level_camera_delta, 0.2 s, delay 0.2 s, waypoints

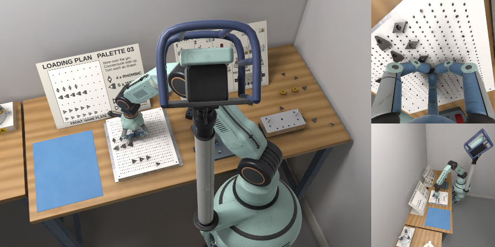R -223 1378 876, -1 100 0, 69 1 72, 12, tips 0 -16 132, 11 6 132, -12 6 132. Base. Camera 1409, 0 83 56, 100 1 0

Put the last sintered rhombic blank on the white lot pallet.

R500503500500500500488t500504498i496497497m504496497 B500500500
